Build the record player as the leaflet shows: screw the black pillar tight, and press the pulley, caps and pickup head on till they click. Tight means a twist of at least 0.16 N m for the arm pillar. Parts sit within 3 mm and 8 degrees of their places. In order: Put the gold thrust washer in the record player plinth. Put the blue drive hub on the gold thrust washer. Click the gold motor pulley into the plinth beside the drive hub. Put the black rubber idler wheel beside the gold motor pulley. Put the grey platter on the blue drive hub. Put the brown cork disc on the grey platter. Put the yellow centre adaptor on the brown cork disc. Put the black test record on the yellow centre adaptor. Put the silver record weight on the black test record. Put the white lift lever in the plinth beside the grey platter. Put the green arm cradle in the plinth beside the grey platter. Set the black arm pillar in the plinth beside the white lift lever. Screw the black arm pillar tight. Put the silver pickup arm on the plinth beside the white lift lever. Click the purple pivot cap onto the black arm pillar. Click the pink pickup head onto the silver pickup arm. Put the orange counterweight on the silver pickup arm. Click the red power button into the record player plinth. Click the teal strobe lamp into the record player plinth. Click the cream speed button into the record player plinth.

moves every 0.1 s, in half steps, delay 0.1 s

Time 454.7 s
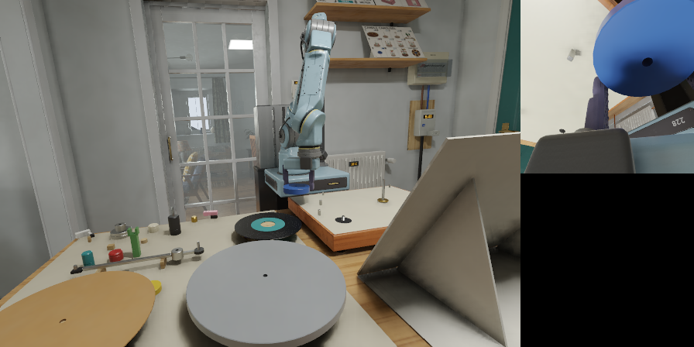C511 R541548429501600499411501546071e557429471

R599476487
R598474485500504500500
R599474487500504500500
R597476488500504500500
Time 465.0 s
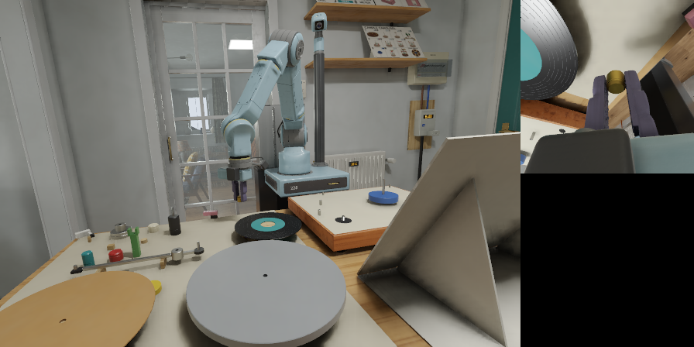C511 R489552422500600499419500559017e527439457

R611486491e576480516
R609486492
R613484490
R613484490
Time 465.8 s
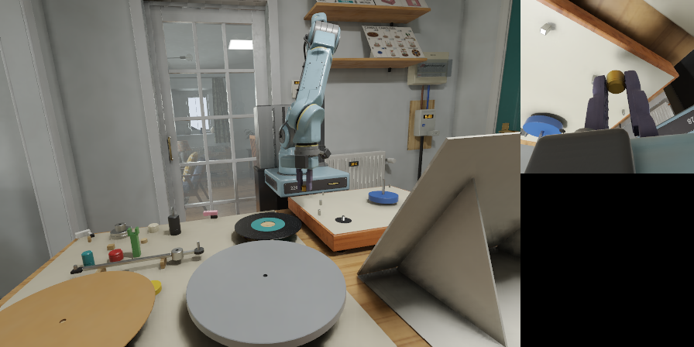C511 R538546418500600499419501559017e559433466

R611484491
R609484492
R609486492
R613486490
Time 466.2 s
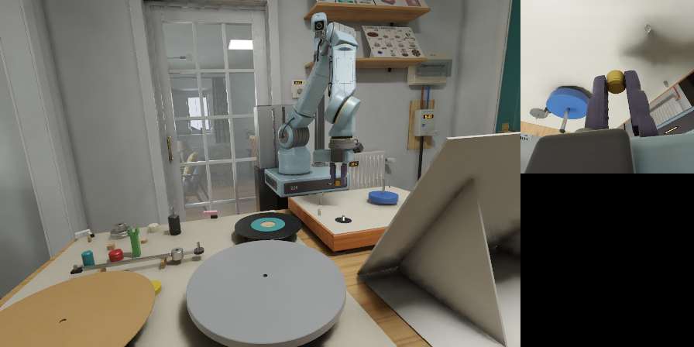C511 R562542416500600499419501559017e572434472

R611486491
R609488492
R611492491e559522517
R611504491e561530511
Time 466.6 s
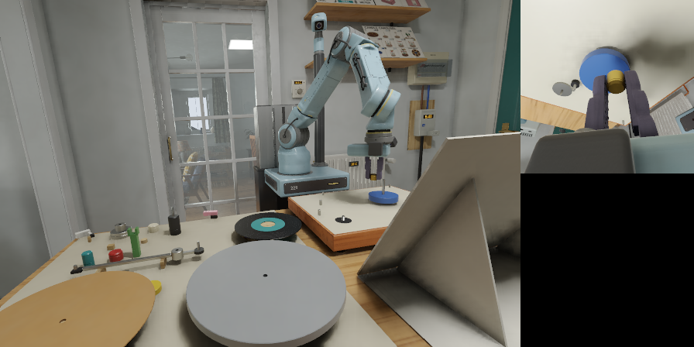C511 R586540414500600500419500559017e585437476

R608518490499500498500e558538504
R600532491
R595542493
R569544495
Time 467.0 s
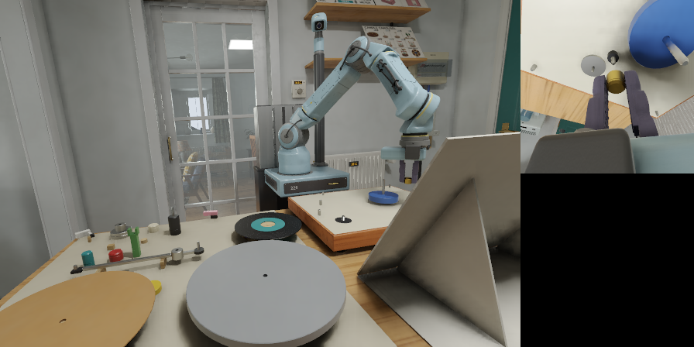C511 R608546412501600499419501559017e597447476

R540540497
R514522496
R502508499
hold
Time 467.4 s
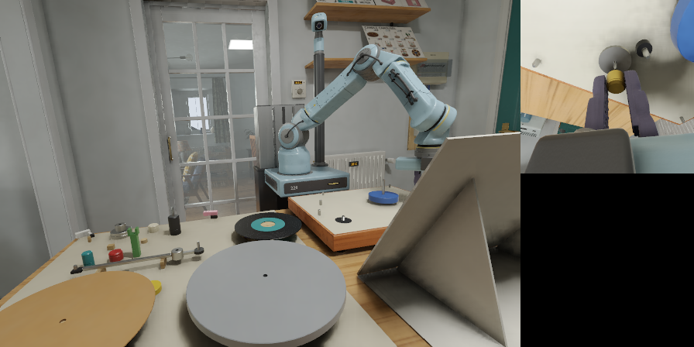C511 R614551411501600499419501559017e600451475

hold
hold
R500504500
R500508500
R500512500
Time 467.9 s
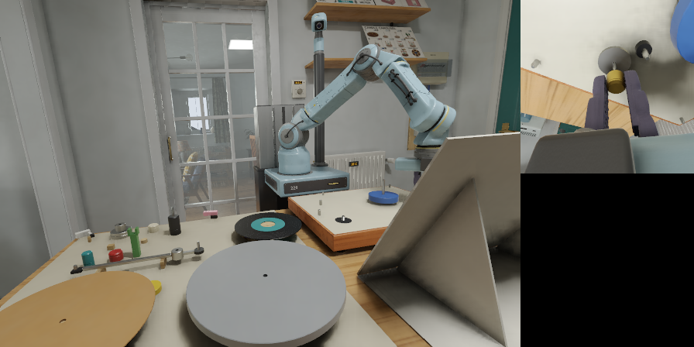C511 R614552412501600499419501559017e601451474

R499512498
R499512498
R500510500
R501510502
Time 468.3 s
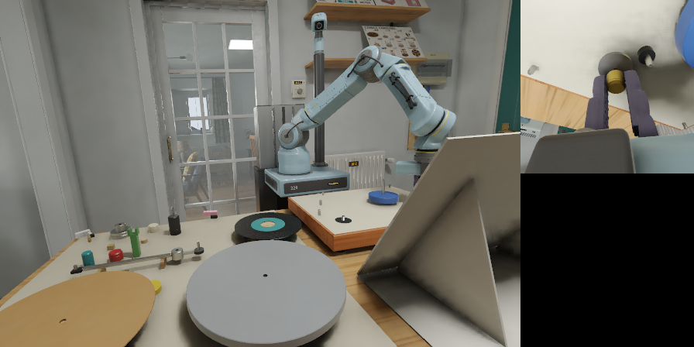C511 R613554411501600499419501559017e601453473

R500512500
R500512500
R500510500
R500510500
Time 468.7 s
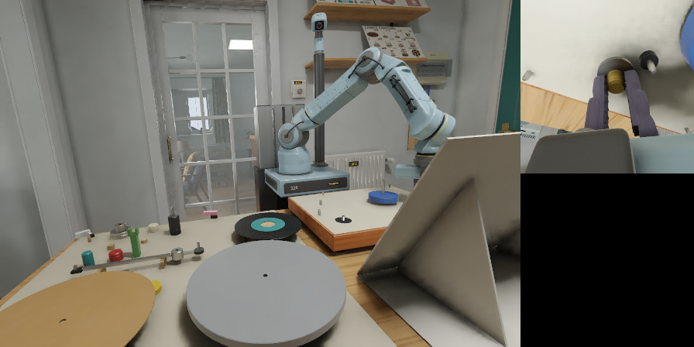C511 R614557411501600499419501559017e601454472

R500512500
R500518500
R500522500
R500524500
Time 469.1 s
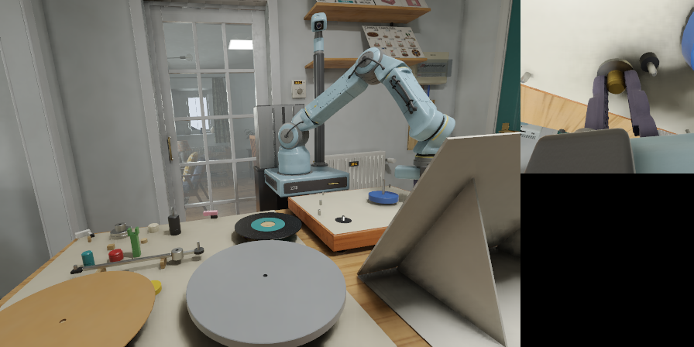C511 R614557411501600499419501559017e602454472

R500528500
R501502497
R500500500
hold
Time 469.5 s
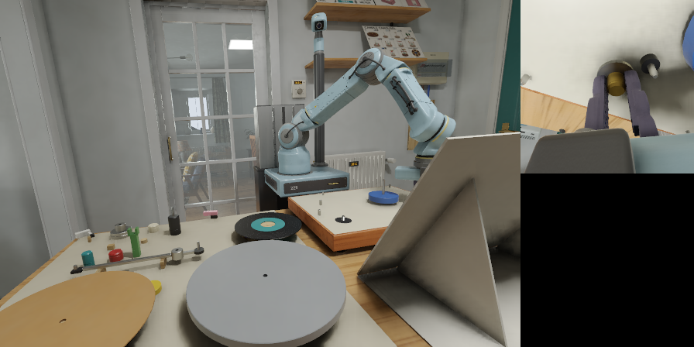C511 R613558411501600499419501559017e602455472

hold
hold
hold
R500498500
R500496500
hold
hold
R500500500
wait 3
R500500500500500500510
R500500500500500500509
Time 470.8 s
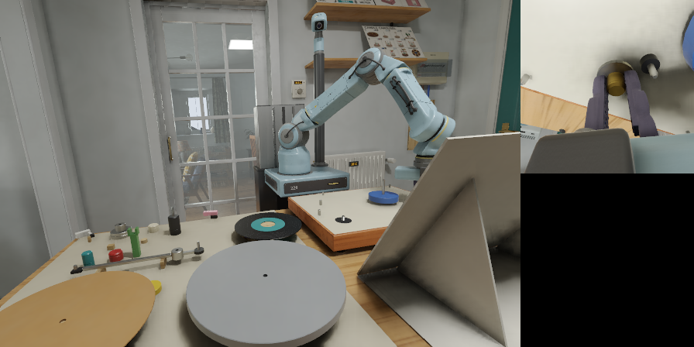C511 R613558411501600499419501559017e602455472

hold
hold
R498498501
R500496500
R500494500
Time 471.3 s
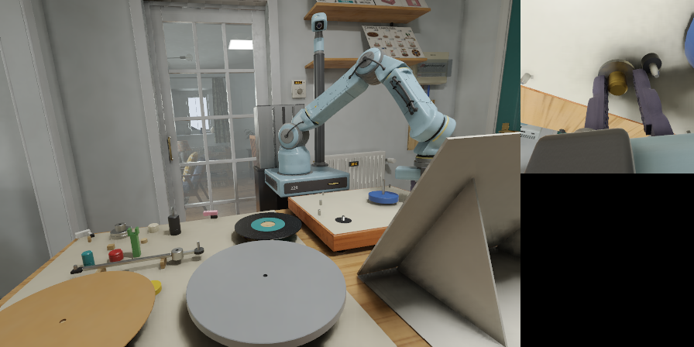C511 R614558411501600499419501559025e602455472

R499496498
hold
hold
R500466500
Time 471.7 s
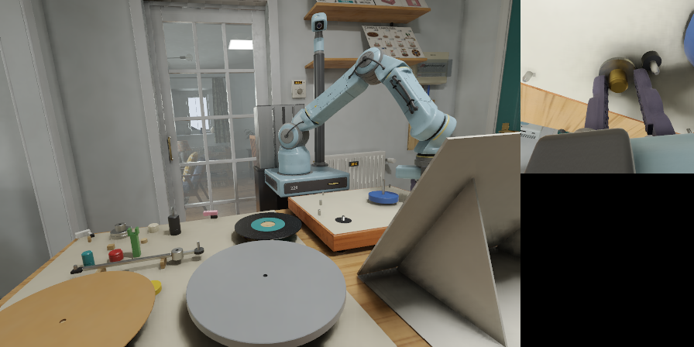C511 R614557411501600499419501559026e602454472

R497436497500498500504
R482442492500488500500
R463472483500476500500
R449494476500468500500
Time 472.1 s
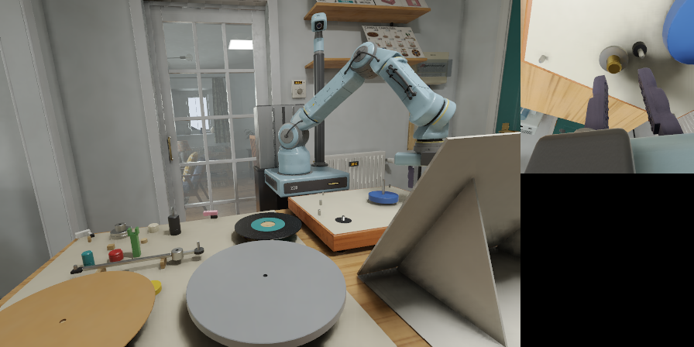C511 R610547409501600499414501552030e596448473

R441502473500464500500
R440508471500462500500
R440510471500462500500
R438508471500462500500
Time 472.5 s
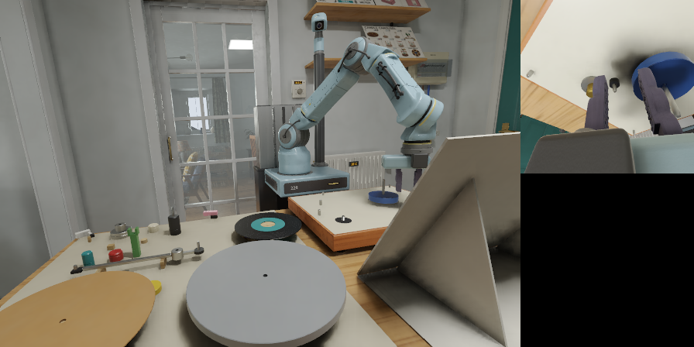C511 R597548403501600499403501525030e587447466

R438508471500462500500
R438508470500462500500
R439510469500462500500
R440510471498462501500
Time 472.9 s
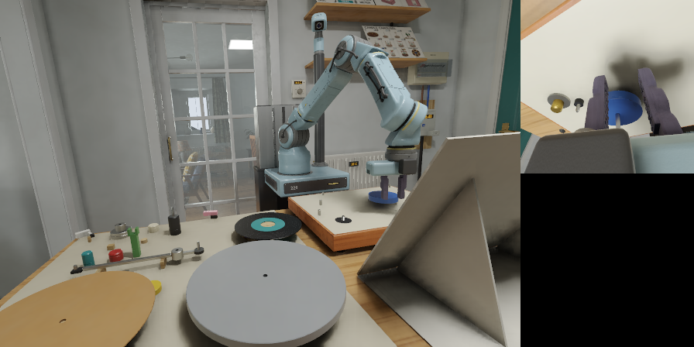C511 R585549397501600499400501500030e579447460

R438510471498462501500
R438508471500462500500
R440508471500462500500
R444508474500466500500
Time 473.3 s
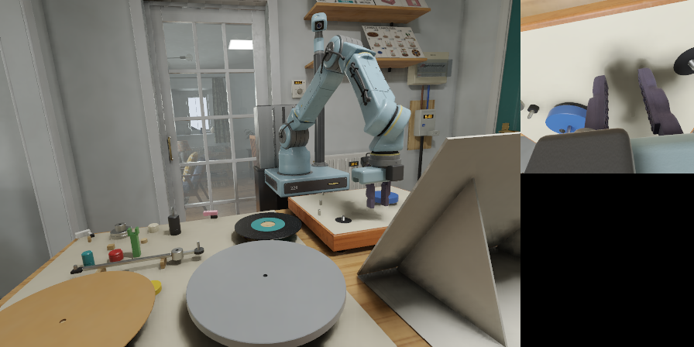C511 R571551391501600499404500470030e568448454

R452508479500470500500
R470504486500480500500
R491500495
R500500500
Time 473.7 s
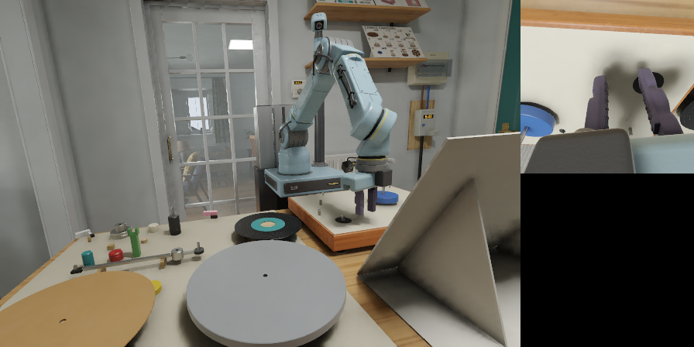C511 R563552387501600499412500453030e560450449

hold
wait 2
B500497500
B500490500
B500479500
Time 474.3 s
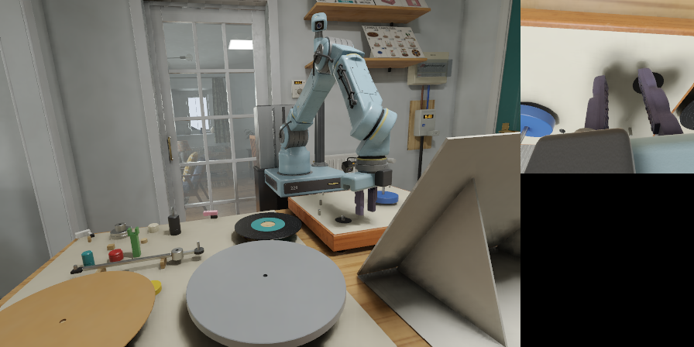C511 R563553387500600499411500453030e558450449

B500468500
B500457500
B500450500
B501444500
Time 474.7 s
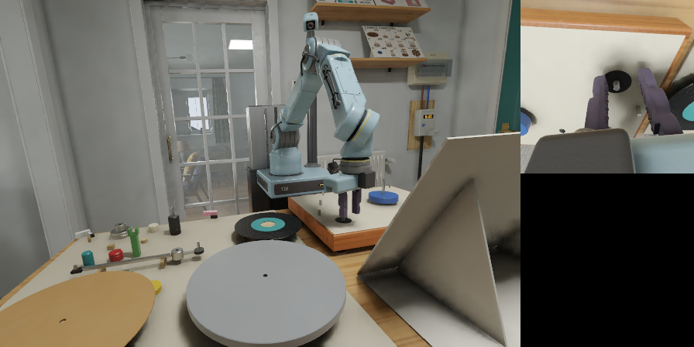C511 R547553384501600499411500454030e541450445

B501439500
B500437500
B500436500
B500438500
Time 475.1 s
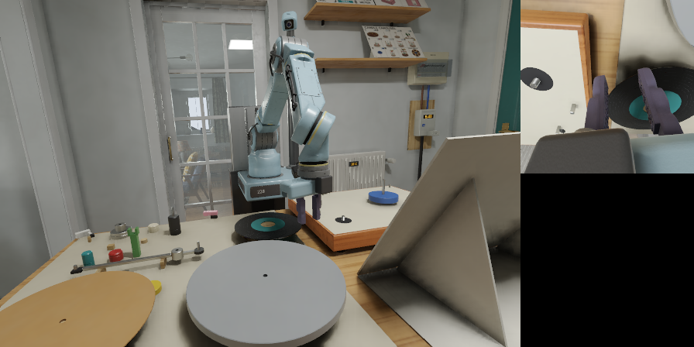C511 R525553379501600499411500454030e521450441

B500442500
B500447500
B500454500
B500464500
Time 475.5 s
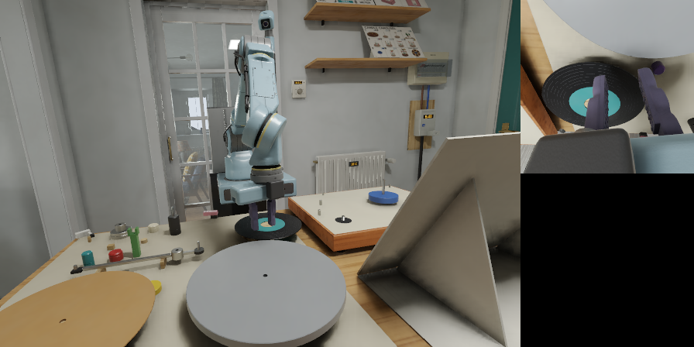C511 R497553373501600499411500454030e491450435

B500474500
B500484500
hold
hold
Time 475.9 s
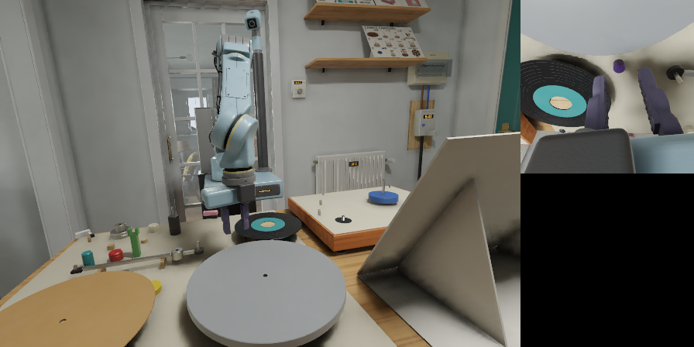C511 R487553371501600499411500454030e484450433

hold
hold
hold
hold
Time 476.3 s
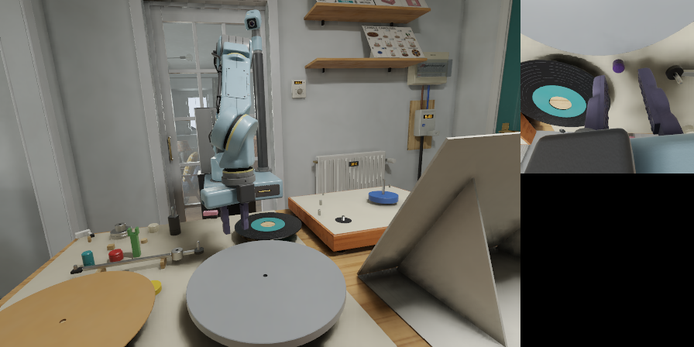C511 R487553371501600499411500454030e484450433

R499518498
R497536499
R497544497
R498536496
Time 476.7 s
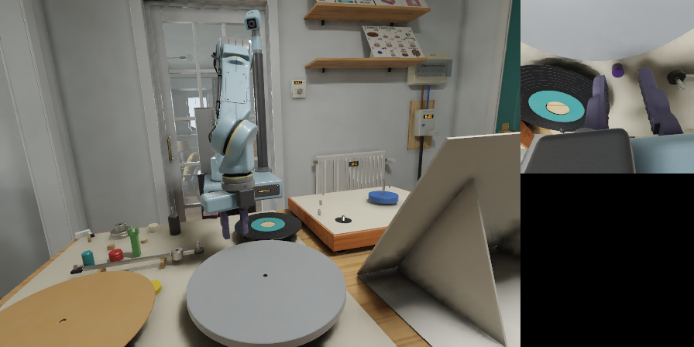C511 R487558371500600499411500454030e484454431

R502522495
R504506490
R508500484
R512500476
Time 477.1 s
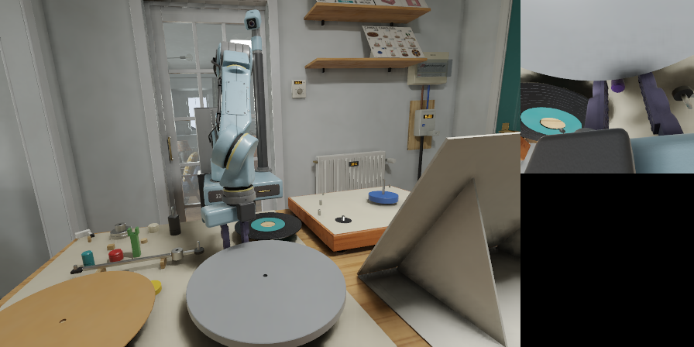C511 R487561369501600499411500454030e484457429

R515500472
R515500474
R515500474
R513500475
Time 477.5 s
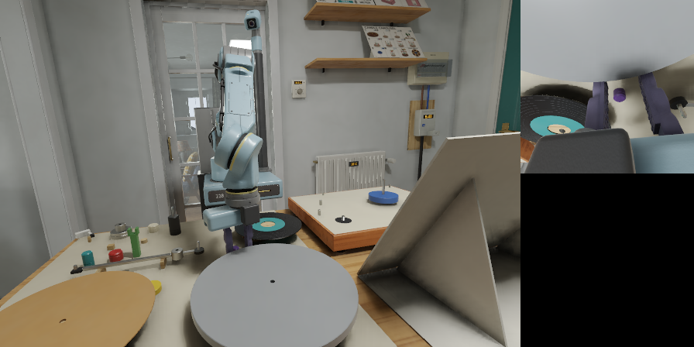C511 R490561364501600499411500454030e486461426

R504498490
R497496503
R497496508
hold
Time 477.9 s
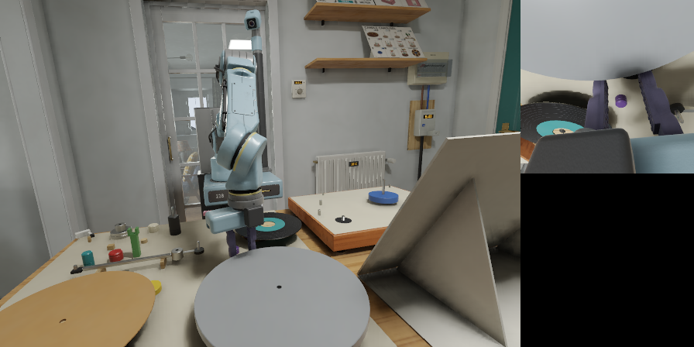C511 R491561362501600499411500454030e486461426

hold
hold
R500474500
R500452500500498500525
